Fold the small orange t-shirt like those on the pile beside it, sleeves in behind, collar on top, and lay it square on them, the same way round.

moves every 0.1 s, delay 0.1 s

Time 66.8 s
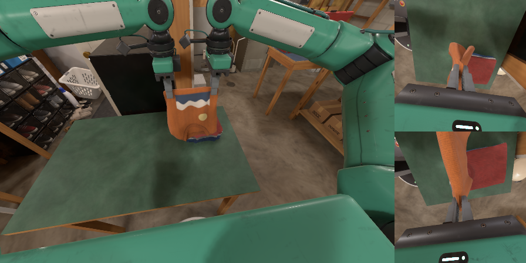C549 R512565353500600500486500599008e600533333 L474566348500600500486500599007e391516306 E491549

R514502490500499500500 L514502490
R513503491 L513504490
R512504491 L512504491500499500500
R512505491 L511504491
R511505491 L511505491
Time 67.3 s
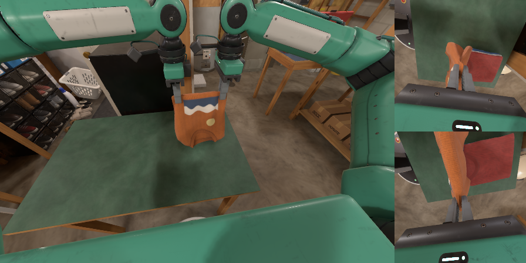C549 R519567349500600500485500599008e607535330 L481568344500600500485500599007e395516308 E491549

R510505492 L511506491
R509506493 L509507492e507500503
R509508493 L508508493
R508510493 L508510493
R508512493 L508512493
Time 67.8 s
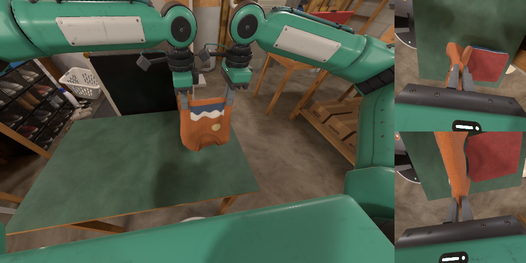C549 R524571346500600500485500599008e613537327 L486572340500600500485500599007e399516310 E491549

R507512494 L507513494
R505512494 L506513495
R503511496 L504511497
R502509498e502504499 L502509499
R500508503e501502500 L500507502
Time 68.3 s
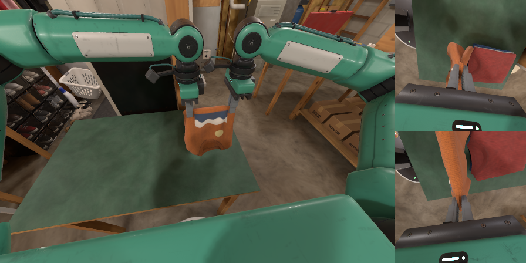C549 R527578344500600500485500599008e617541325 L490578338500600500485500599007e401519312 E491549

R499506507 L498507506
R498506510 L498506510
R497505511 L498505512
R497505512 L497504512
R497504512 L497504512e502503502
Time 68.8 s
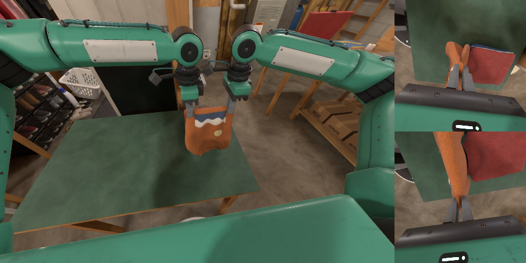C549 R527581349500600500485500599008e616543325 L490582343500600500485500599007e402521313 E491549

R497503513 L497503513
R497503515 L497502514
R497503515 L497503515
R497503515 L497503516
R497503515 L497504515
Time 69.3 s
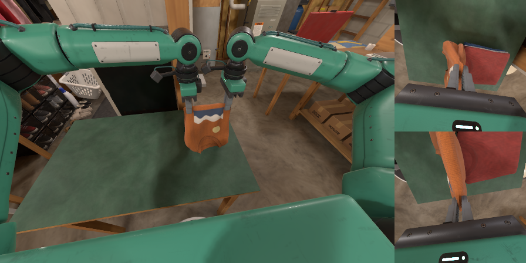C549 R526584357500600500485500599008e614544327 L488584351500600500485500599007e403523315 E491549

R497504515 L497504514
R497504514 L497505514
R497505514 L497505514
R497507513e493501504 L497507513e504505503
R497508513 L497507512
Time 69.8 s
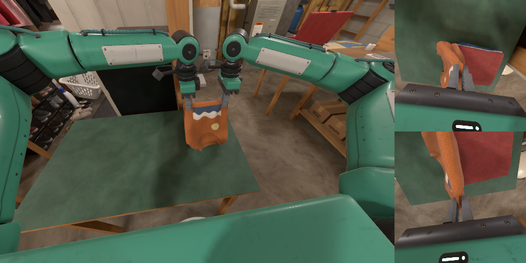C549 R525587365500600500485500599008e611546330 L487587359500600500485500599007e405527316 E491549

R497507512 L497508512
R498508511 L498508512
R498509511 L498509512
R497509511501499500500 L498509511
R497509510 L498509510
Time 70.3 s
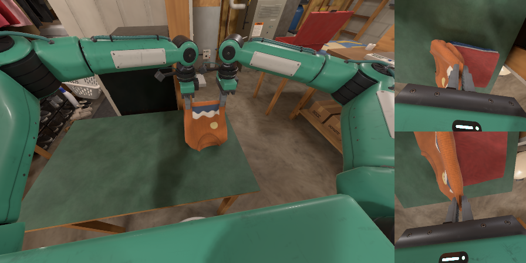C549 R524591372500600500485500599008e608547331 L486592366500600500485500599007e407530318 E491549

R497508509 L498508509
R499505505 L498505505
hold
hold
hold
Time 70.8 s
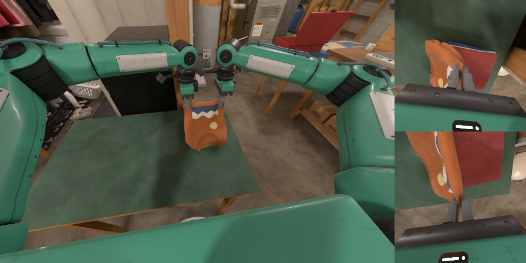C549 R523595375500600500484500599008e606549332 L486595369500600500485500599007e408533319 E491549

R499498499
hold
R498498499
R498498499
L498499499
hold
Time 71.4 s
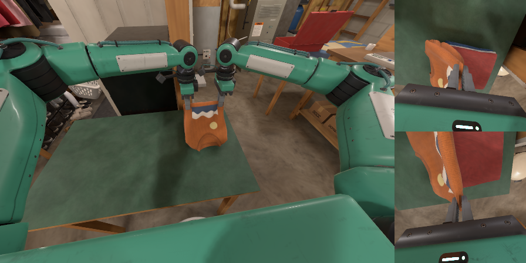C549 R523594375500600500484500599008e606549332 L486595369500600500485500599007e408532319 E491549

L499499499
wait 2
R499501502 L499501502
R498504505 L498504505
R498507508 L498507508
R498508509 L498509509
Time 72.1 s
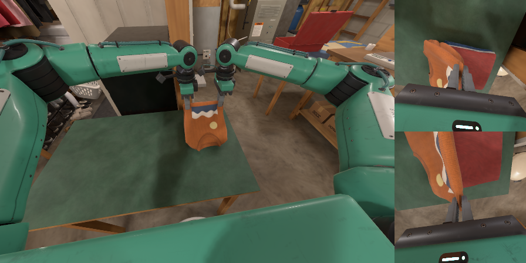C549 R523595376500600500484500599008e605549333 L485596371500600500485500599007e408533319 E491549

R498509510 L498509510e506506503
R497510511 L498510510e507505503
R497511512 L498510511
R497511512 L497511512
R497511513 L497512514
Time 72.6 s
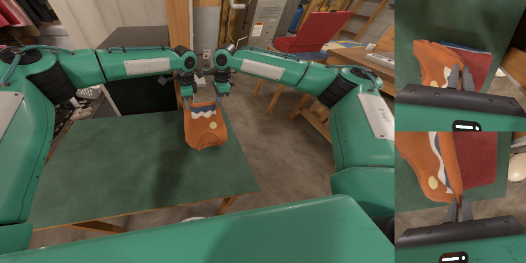C549 R522600382500600500484500599008e602552335 L484602376500600500485500599007e411536321 E491549

R497512514 L497512514
R497512514 L498512513
R497512513e489503505 L497512513
R498511512 L497511512
R498510512 L497510512
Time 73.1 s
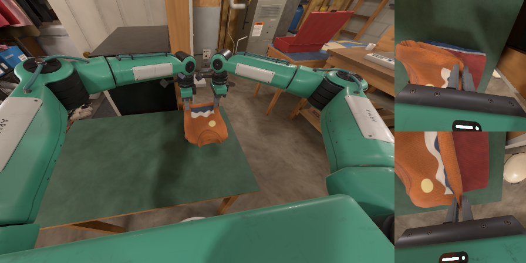C549 R521607390500600500484500599008e598555337 L483609384500600500485500599007e414542323 E491549

R497510511 L498510511
R497510510 L498510510
R498508509 L498509509
R498507508501500500500 L498508508
R498506507 L498506507
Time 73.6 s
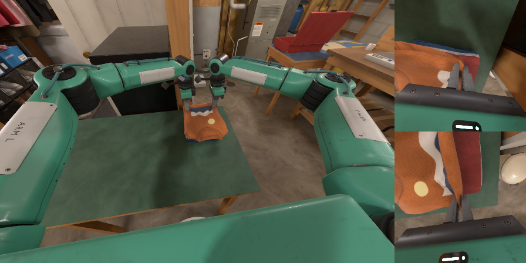C549 R520613396500600500484500599008e594557338 L482614390500600500485500599007e418546324 E491549

R499505506 L498504506
R499503503 L499502503
hold
hold
hold
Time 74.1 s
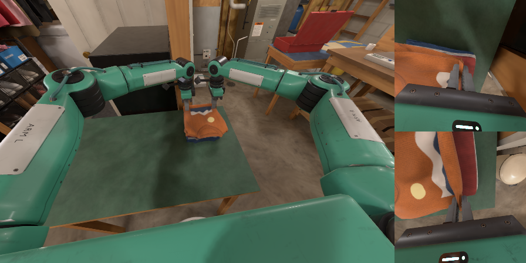C549 R519616399500600500484500599008e592559339 L482617393500600500485500599007e420549324 E491549

hold
hold
hold
L499499499
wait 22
R499499501497500499500 L499500500
R498500502494500499500 L499501502
R497502504491500499500 L499502503
R497503504490500498500 L498502504
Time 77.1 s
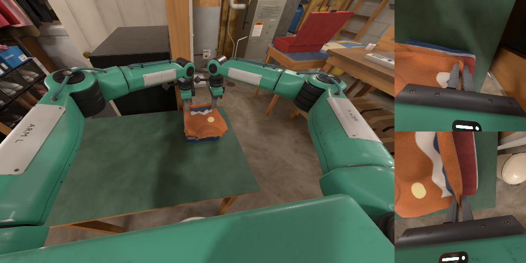C549 R519616399500600496484504599008e590559340 L482617394500600500485500599007e420549325 E491549

R497502504489500498500 L498503504
R498502505489500498500 L498503504
R498503505489500498500 L498502504
R498503505488500497500 L498502505
R498503504489500498500 L497502505
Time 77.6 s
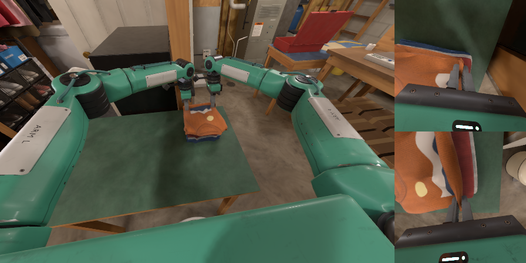C549 R518618402503597476485524596008e577561343 L481619396500600500485500599007e422551325 E491549

R498502504490500498500 L498503504e507503500
R499502504491500498500 L498502503e508502501
R499501503493500498500 L499501502
R499501500496500499500 L499501501
hold
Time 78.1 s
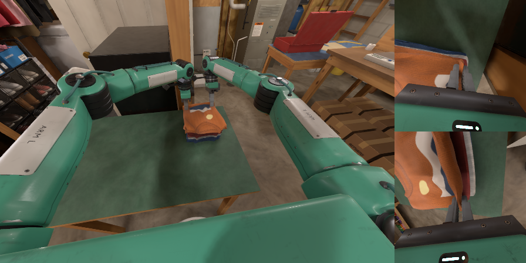C549 R517619405506591458486542589008e558563345 L481620399500600500485500599007e425551325 E491549

R500500498
hold
hold
R500499499500500500506 L499499500500500500507
R500498500500500500514 L499499501500500500515
